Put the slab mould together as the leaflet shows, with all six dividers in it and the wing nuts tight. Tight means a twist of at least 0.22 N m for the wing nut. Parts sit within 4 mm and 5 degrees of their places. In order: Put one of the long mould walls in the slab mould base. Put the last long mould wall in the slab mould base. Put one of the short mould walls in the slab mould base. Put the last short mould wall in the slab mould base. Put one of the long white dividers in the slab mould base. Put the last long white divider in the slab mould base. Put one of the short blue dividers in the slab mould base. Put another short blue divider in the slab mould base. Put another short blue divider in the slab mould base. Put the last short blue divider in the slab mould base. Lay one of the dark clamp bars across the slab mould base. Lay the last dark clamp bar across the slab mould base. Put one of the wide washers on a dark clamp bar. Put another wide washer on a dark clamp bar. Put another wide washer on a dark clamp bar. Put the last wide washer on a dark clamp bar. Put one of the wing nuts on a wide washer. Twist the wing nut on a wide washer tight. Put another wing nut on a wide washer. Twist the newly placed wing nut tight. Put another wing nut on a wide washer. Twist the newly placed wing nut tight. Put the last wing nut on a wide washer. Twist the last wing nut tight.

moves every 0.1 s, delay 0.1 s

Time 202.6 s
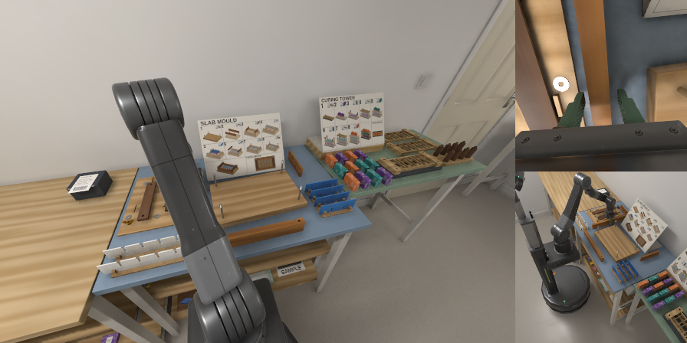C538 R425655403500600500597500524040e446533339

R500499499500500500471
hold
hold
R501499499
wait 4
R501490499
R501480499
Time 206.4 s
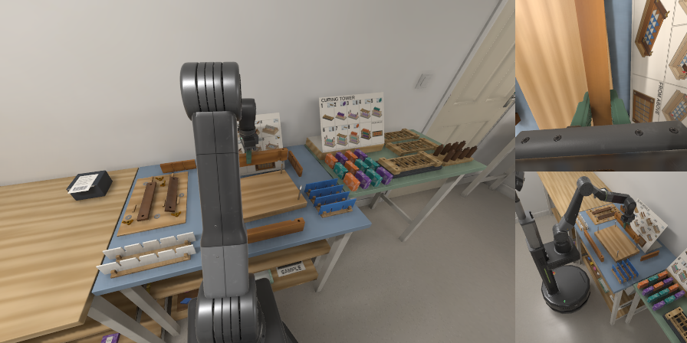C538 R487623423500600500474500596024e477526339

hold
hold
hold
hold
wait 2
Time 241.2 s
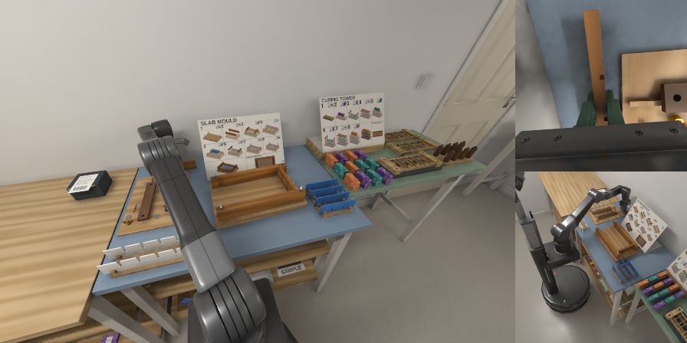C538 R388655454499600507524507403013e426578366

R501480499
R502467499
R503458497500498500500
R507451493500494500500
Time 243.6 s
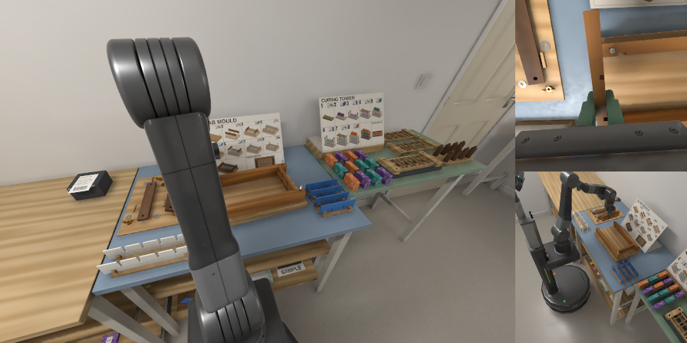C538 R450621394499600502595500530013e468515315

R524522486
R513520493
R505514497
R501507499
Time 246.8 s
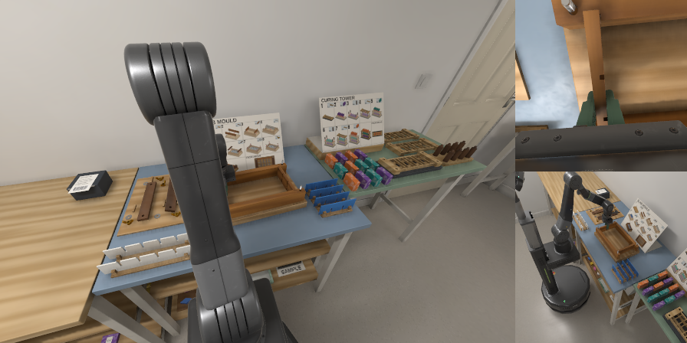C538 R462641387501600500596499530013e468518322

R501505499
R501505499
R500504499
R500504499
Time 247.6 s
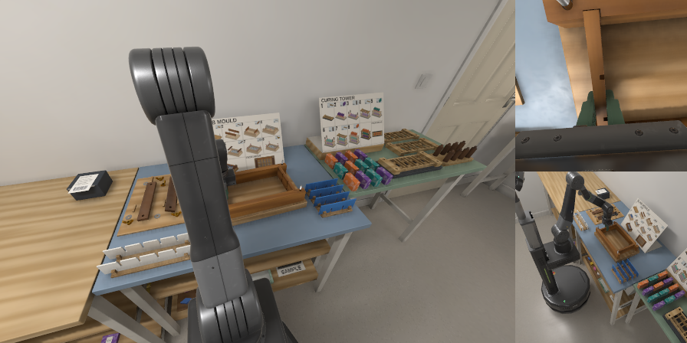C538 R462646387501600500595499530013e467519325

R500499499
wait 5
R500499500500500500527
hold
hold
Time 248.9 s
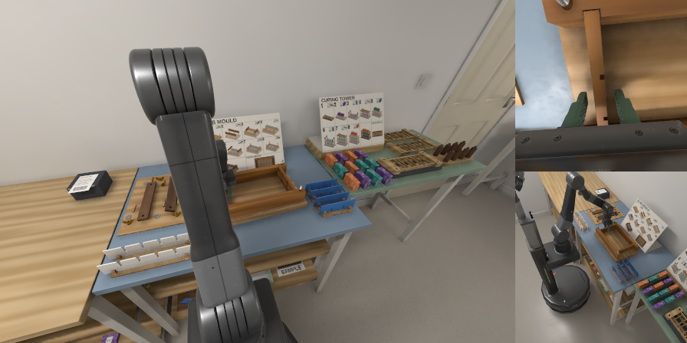C538 R462646387501600500596499530040e467519325

R499467497500499500500
R494460492500495500486
R483463479500486500500
R474470468500478500500
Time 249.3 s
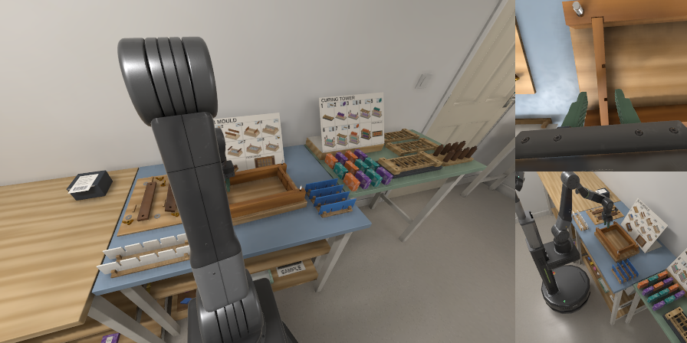C538 R460633386501600501594499533040e470515315

R469480462500474500500
R467490460499472500500
R466496459499471500500
R466499459499471501500
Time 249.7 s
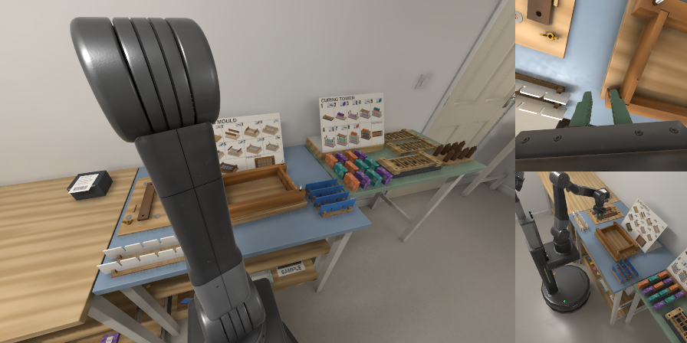C538 R445623369501600501572499570026e473511296

R466500460499471501500
R466500460499472500500
R466501460499472500500
R466501460499471501500
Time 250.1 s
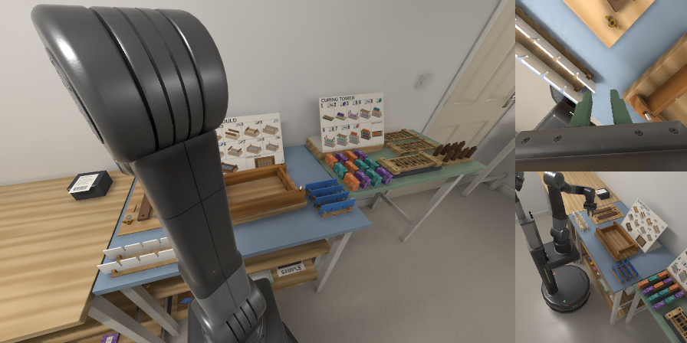C538 R432623353501600501540499591026e474510291

R466502460499471501500
R467502461499473501500
R471503466499476501500
R476505472499480501500
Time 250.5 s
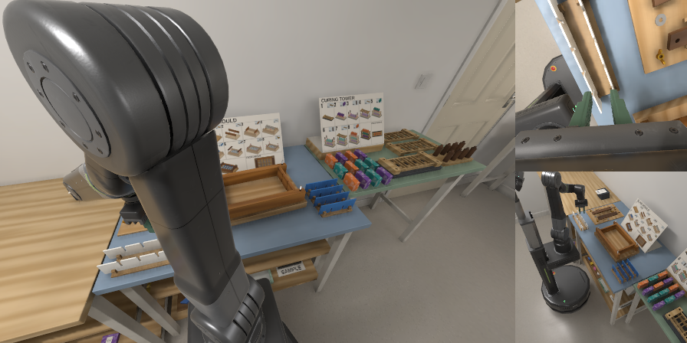C538 R416623334500600501494499600026e474510288

R483507481500487500500
R490507489500492500500
R496504495
hold
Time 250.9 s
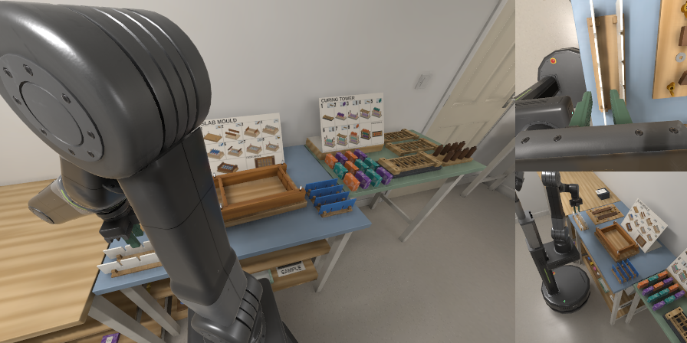C538 R409626327501600501476499597026e471511288

hold
hold
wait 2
R501500501
hold
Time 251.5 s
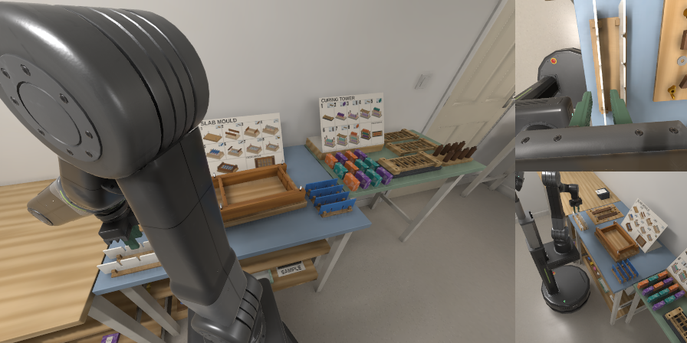C538 R409626327500600500476500597026e471511288

hold
R501506500
R501514500
R501523501
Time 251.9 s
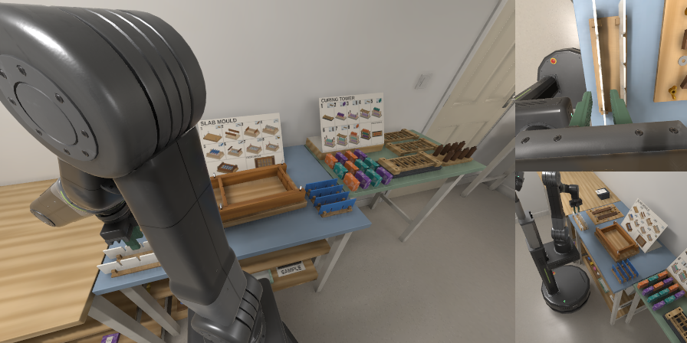C538 R409628327500600500476500597026e470511288

R501530501
R501534500
R500534500
R501530500
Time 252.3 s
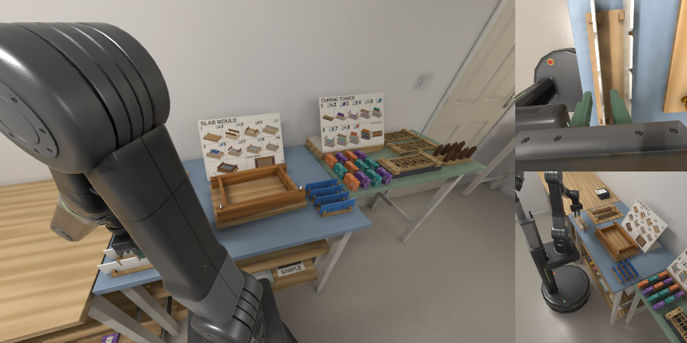C538 R409642327501600500476500597026e460512292

R501524500
R501517500
R501510500
R501505500
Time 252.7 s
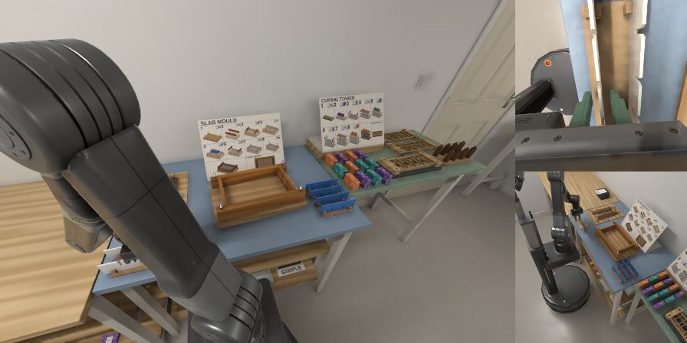C538 R409652327500600500476500597026e450515295

hold
hold
R501499500500500500474
hold
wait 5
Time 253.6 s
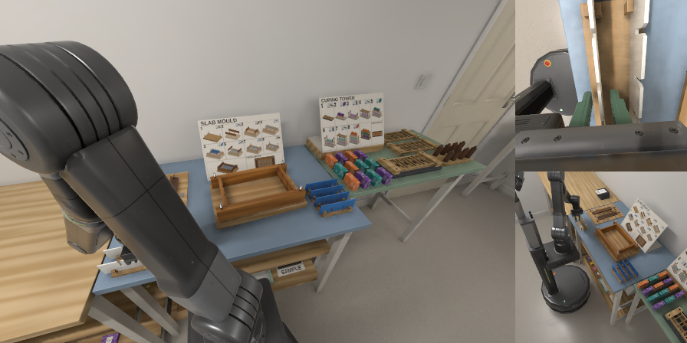C538 R409652327500600500476500597026e448516296

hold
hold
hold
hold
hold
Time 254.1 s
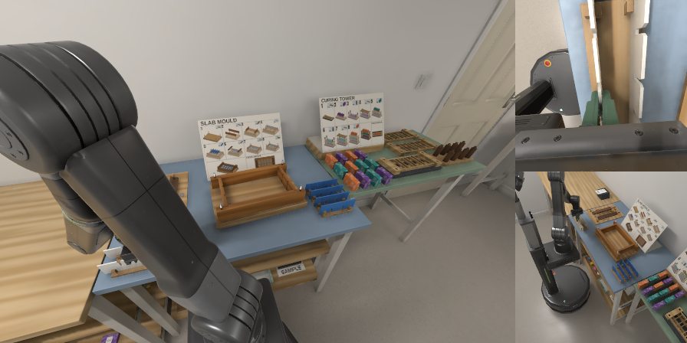C538 R409652327500600500476500597003e448516296

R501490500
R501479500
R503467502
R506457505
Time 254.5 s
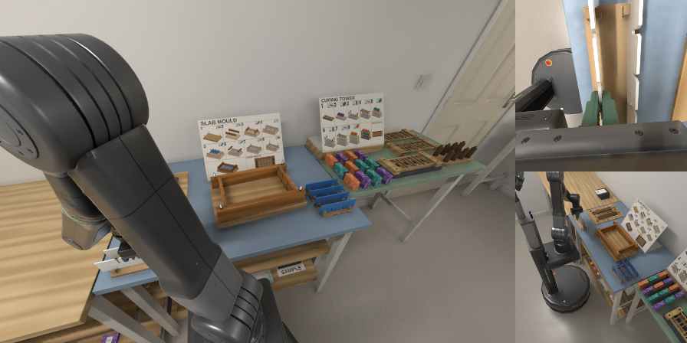C538 R410646327500600500476500597004e453514294

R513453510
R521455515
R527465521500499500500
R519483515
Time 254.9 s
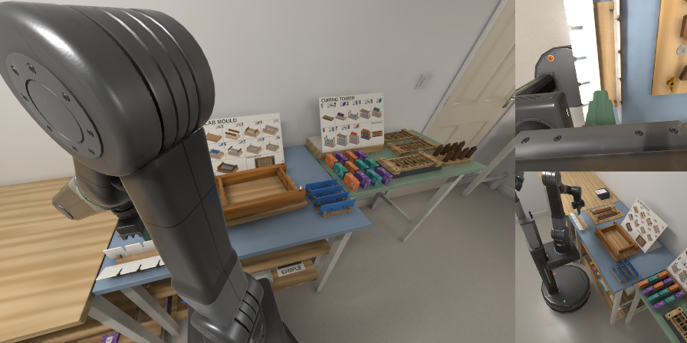C538 R418625334499600501475499597000e475510287

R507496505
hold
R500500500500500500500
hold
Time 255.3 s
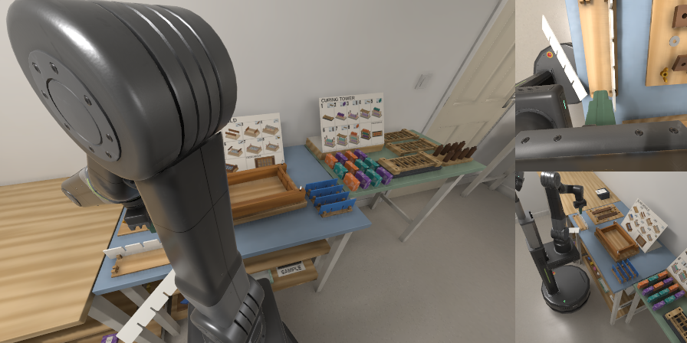C538 R419624335500600500475500597000e477510287

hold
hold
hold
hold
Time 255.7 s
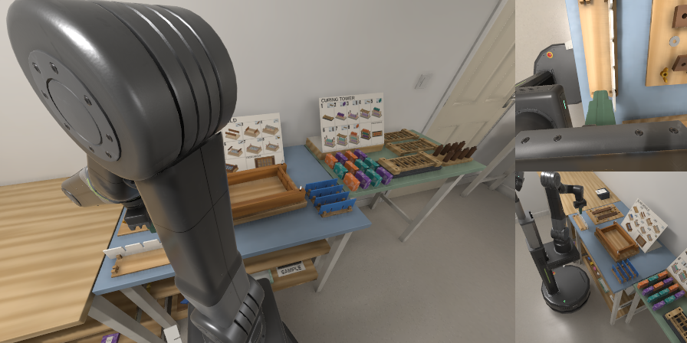C538 R419624335500600500475500597000e477510287

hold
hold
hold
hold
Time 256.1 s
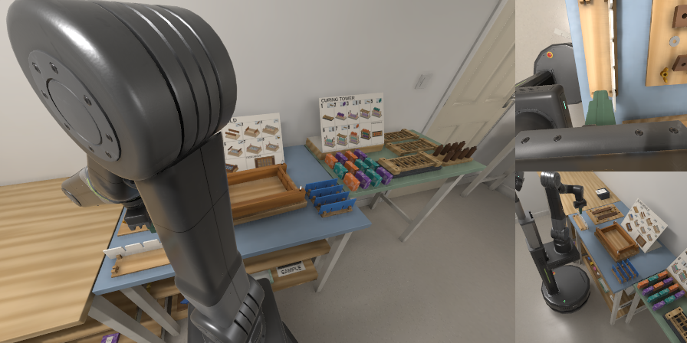C538 R419624335500600500475500597000e477510287

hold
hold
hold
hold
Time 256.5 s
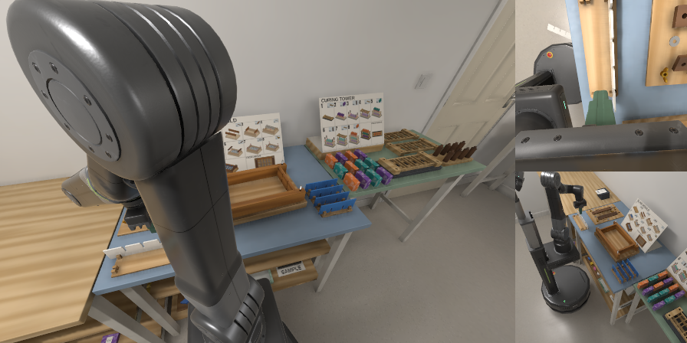C538 R419624335500600500475500597000e476510287

hold
hold
B497498500
B491493500
B483486500
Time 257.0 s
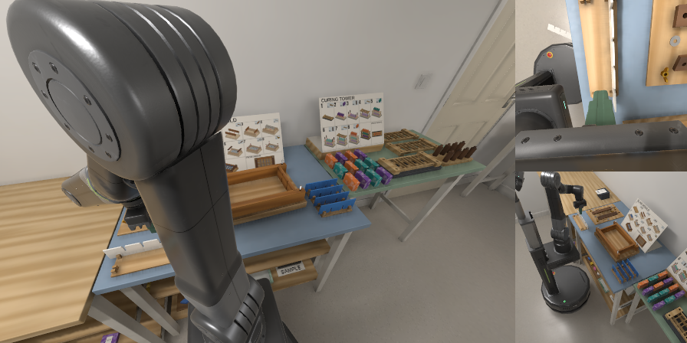C538 R420624335500600500475500597000e477510287

B476479500
B469473500
B462468500
B457464500
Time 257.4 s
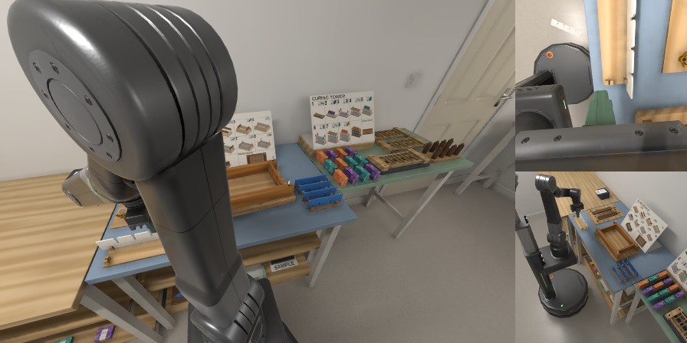C538 R420624335500600500475500597000e475510288

B454461500
B451459500
B450458500
B450458500
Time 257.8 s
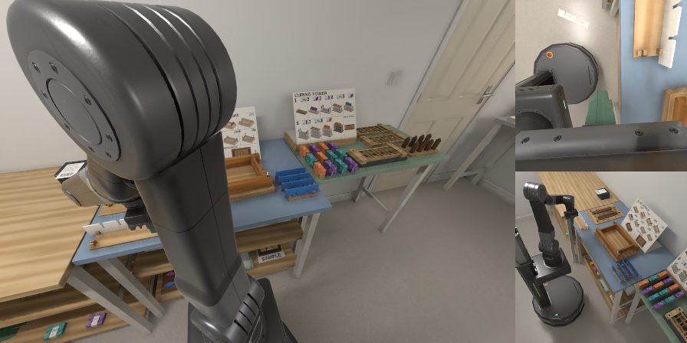C538 R419624335500600500475500597000e474510289

B451459500
B453461500
B457464500
B462468500
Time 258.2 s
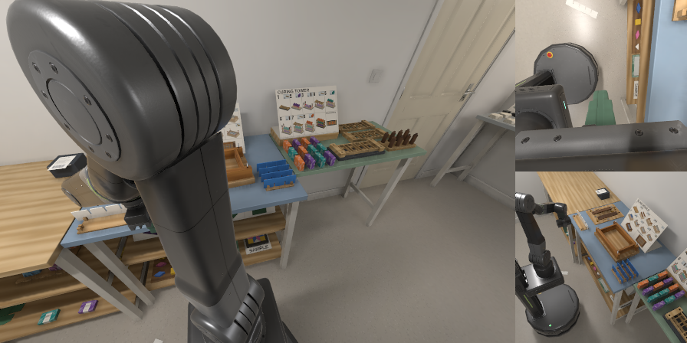C538 R419624335499600500475499597000e476510287

B467473500
B474478500
B482484500
B490491500
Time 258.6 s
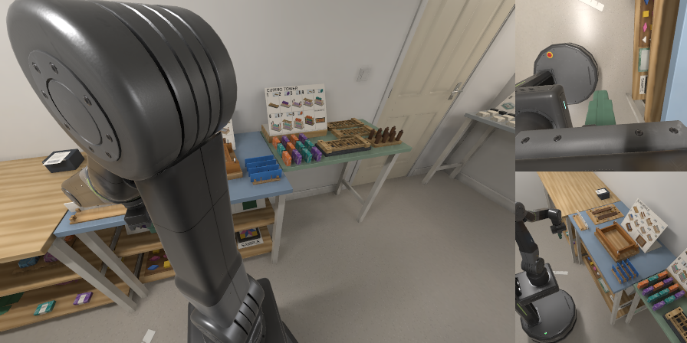C538 R419624335499600501475499597000e475510288

hold
hold
hold
hold
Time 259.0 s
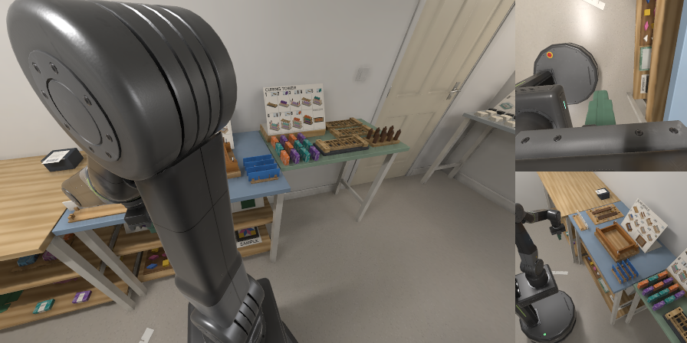C538 R419624335500600500475500597000e477510287

hold
hold
R500502500
R500506500e500506500
R501509500e501511499
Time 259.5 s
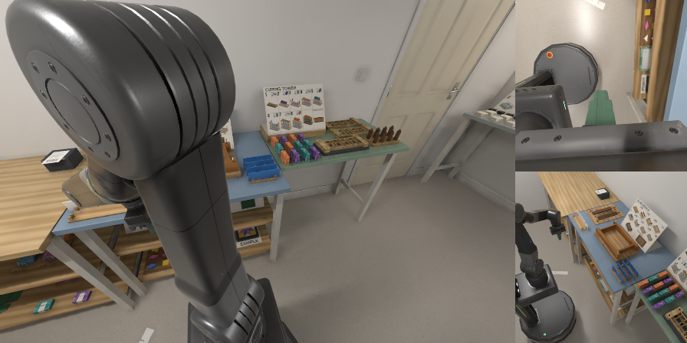C538 R419624335500600500475500597000e476510287

R501511500e502513499
R500514500e500515500
R500518500e500518500
R501520500e500520500
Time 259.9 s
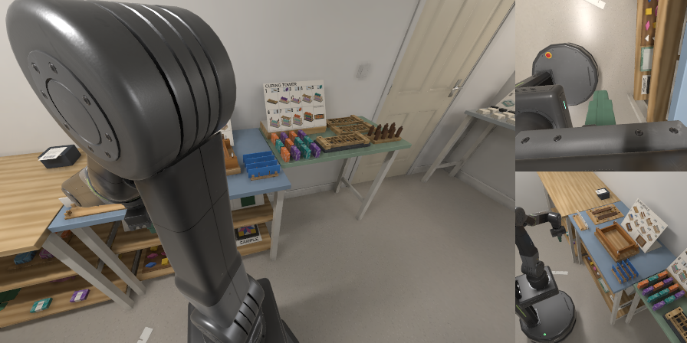C538 R419624335500600500475500597000e476509287

R501523500e498520501
R500525500e497520502
R500523500e498520501
R501521500e500520500
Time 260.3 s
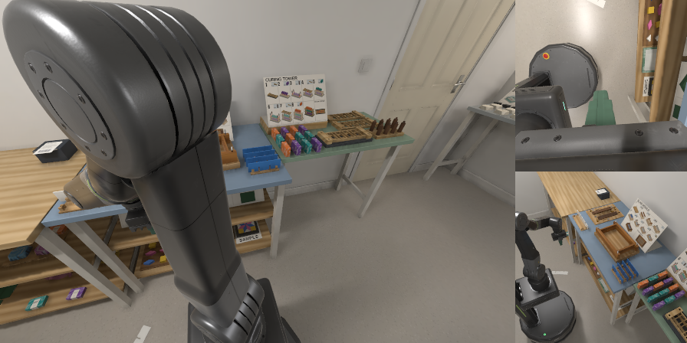C538 R419626335500600500475500597000e475509287

R501519500e501520500
R501519500e501520500
R500519500e500520500
R500519500e501520500
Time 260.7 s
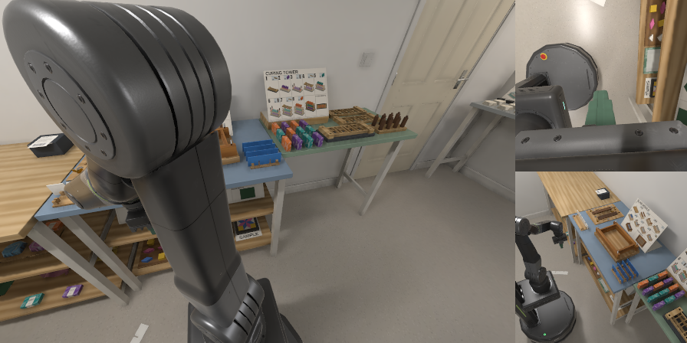C538 R419626335500600500475500597000e475509287

R500519500e501520500
R501520500e500520500
R501520500e500520500
R501519500e501520500
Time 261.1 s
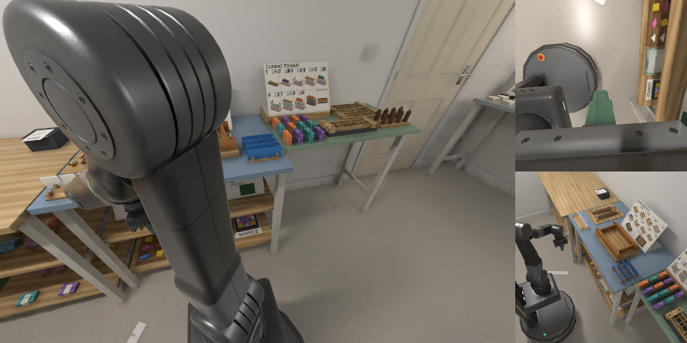C538 R419626335500600500475500597000e475510287

R500520500e500520500
R500520500e500520500
R500519500e500520500
R501519500e501520500
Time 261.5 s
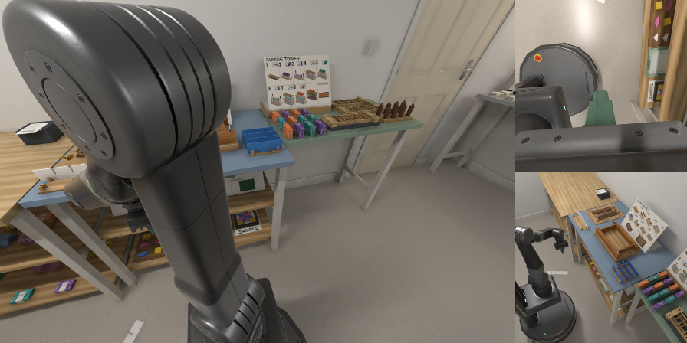C538 R419626335500600500475500597000e475509287

R501521500e499520500
R500519500e500520500
R500519500e500520500
R501520500e500520500
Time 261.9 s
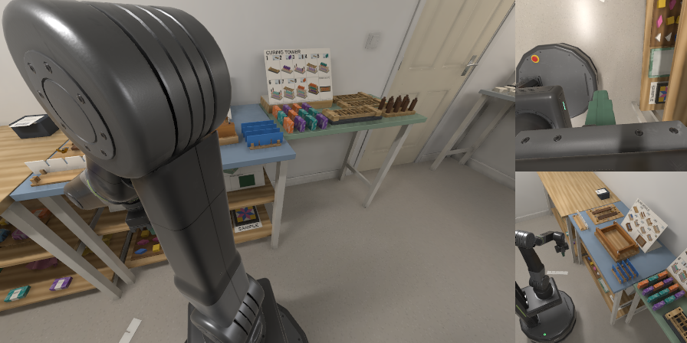C538 R419626335500600500475500597000e475509287

R501520500e500520500
R500518500e501520500
R500520500e500520500
R500520500e500520500
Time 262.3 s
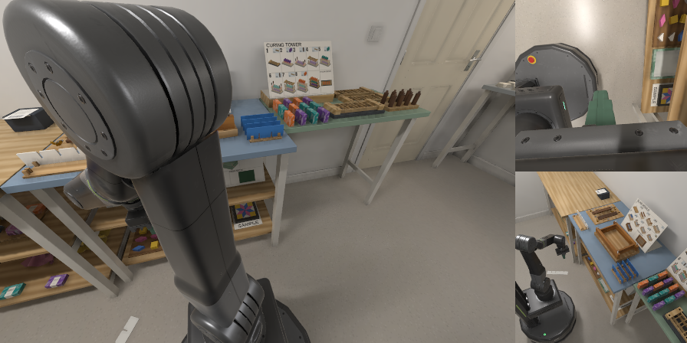C538 R419625335500600500475499597000e475509287

R500520501e500520500
R501519500e501520500
R501520500e500520500
R500520500e500520500
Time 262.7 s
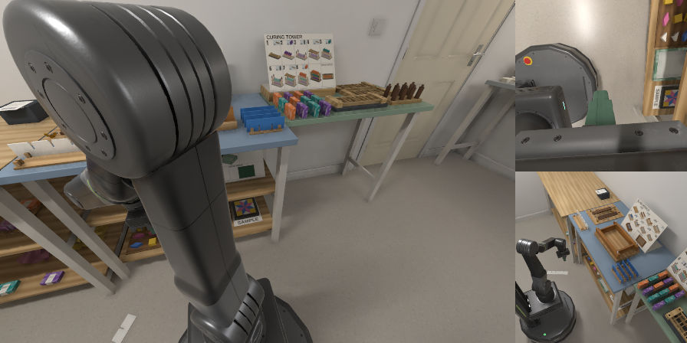C538 R419626335500600500475500597000e475509287

R500520500e500520500
R500519500e501520500
R501520500e500520500
R501520500e500520500
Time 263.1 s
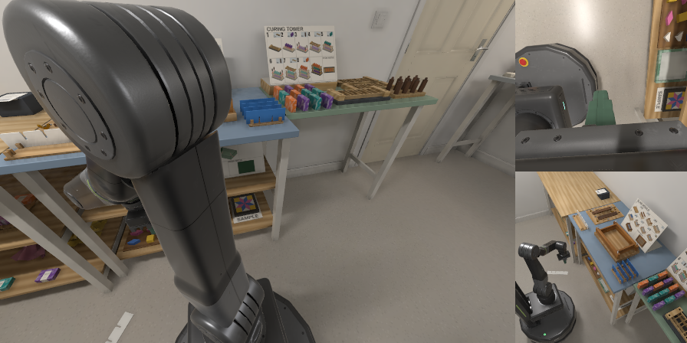C538 R419626335500600500475500597000e475510287

R500520500e500520500
R500520500e500520500
R500519500e500520500
R501519500e501520500
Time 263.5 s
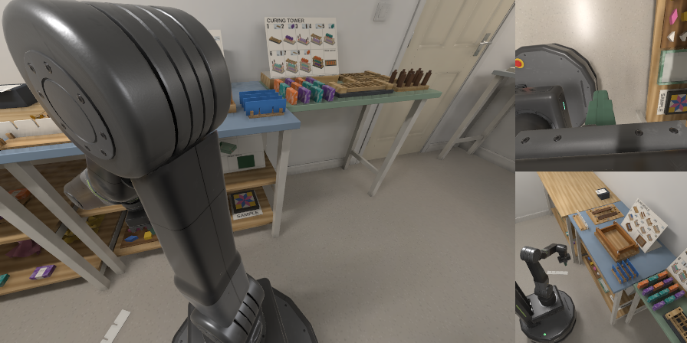C538 R419626335500600500475500597000e475510287

R501518500e501520499
R500517500e502520499
R500514500e503520498
R500511500e503515499
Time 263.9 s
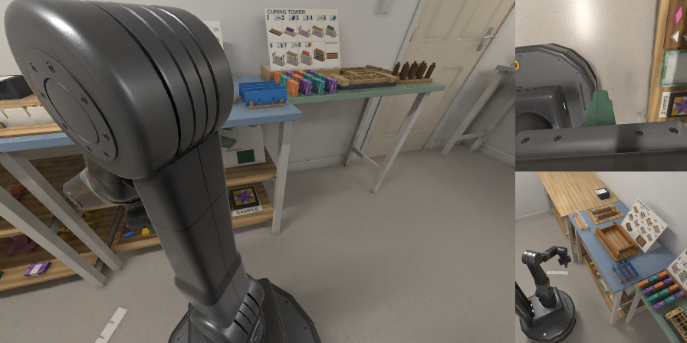C538 R419624335500600500475500597000e476510287

R500508500e501509500
R500505500e499504500
hold
hold
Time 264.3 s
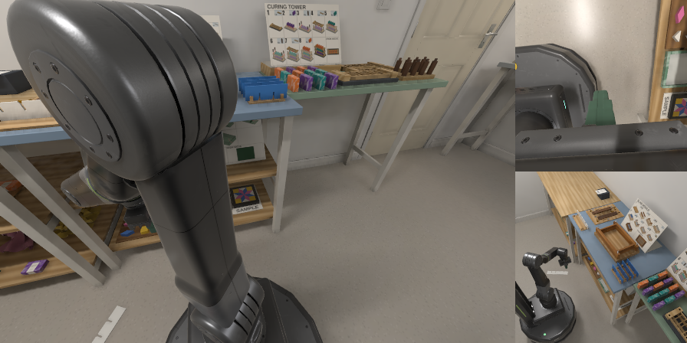C538 R419624335500600500475500597000e477510287

R495507498500504500540
R487515494500508500540
R478523490500513500540
R472530488500518500540
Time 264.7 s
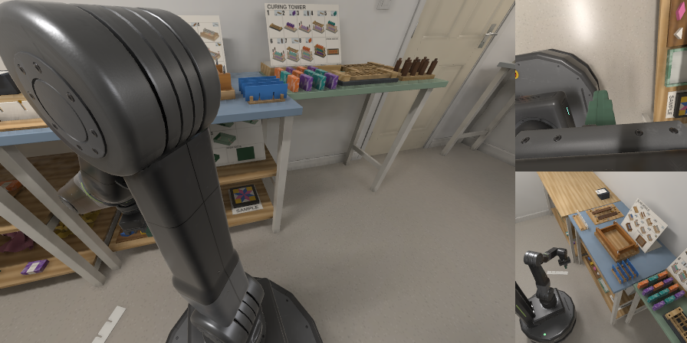C538 R414630332500600501487499599015e469511289

R466537486500521500540
R462541484500523501532
R461542482500524501500
R461542482500525501500
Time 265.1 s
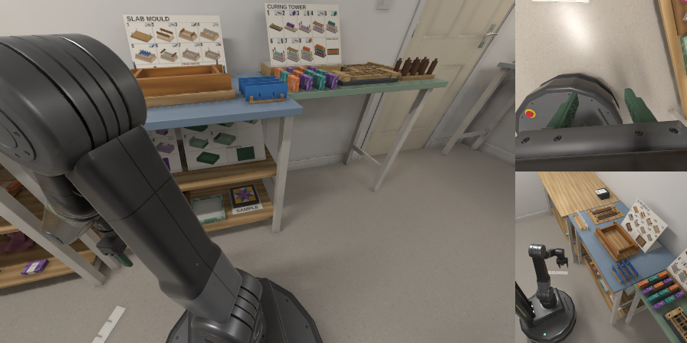C538 R400645326500600501516499599068e453514293

R461542483499525501500
R460541483499524501500
R460541483500524501500
R461541483500524501500
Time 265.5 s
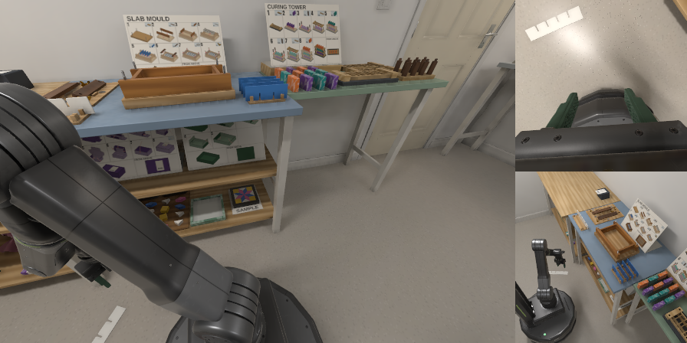C538 R382664319501600500552499586068e428525294

R461542483500525501500
R460542483500525501500
R460541483500524501500
R460541483500524501500
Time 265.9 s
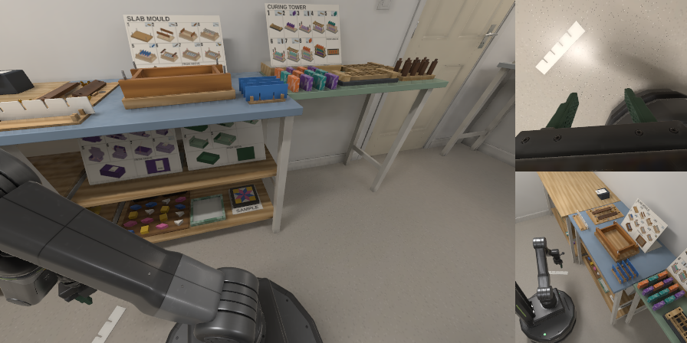C538 R365683311501600501580499560068e407541291

R461542483500524501500
R462542483500524501500
R462543484500523501500
R463545484500522501500
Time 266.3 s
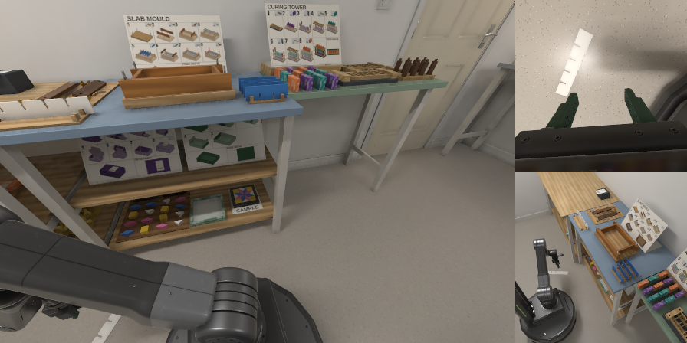C538 R348702304501600501596499527068e391560287

R466547485500521501500
R468548486500520501500
R470549488499518501500
R473551490500516502500
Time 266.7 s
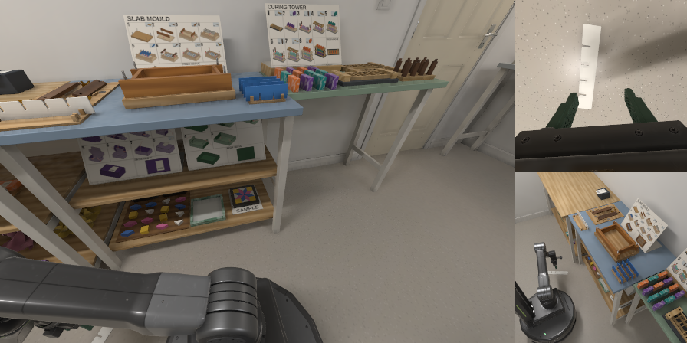C538 R333723297501600500600499496068e380583282

R479554492500513501500
R485555493500509501500
R491549496500505501500
R496540499500502501500
